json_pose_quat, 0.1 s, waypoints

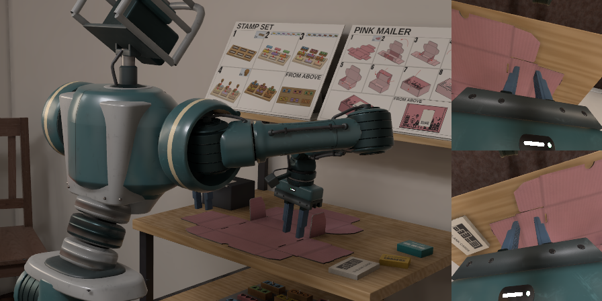R 408 -149 62, 0 12 -99, -1 99 12, 30. L 406 166 61, 1 -12 -99, 0 99 -12, 31. Base. Camera -906 -1229 567, 69 70 -18, 71 -70 2
{"right": {"position": [0.408, -0.149, 0.062], "rotation": [0.001, -0.003, 0.998, 0.061], "gripper": 0.030}, "left": {"position": [0.406, 0.166, 0.061], "rotation": [0.006, -0.002, 0.998, -0.060], "gripper": 0.031}, "base": [0.000, 0.000, 0.000]}

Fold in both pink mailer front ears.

{"right": {"position": [0.381, -0.159, 0.012], "rotation": [-0.002, -0.003, 0.998, 0.059]}, "left": {"position": [0.379, 0.176, 0.011], "rotation": [0.003, -0.002, 0.998, -0.058]}}
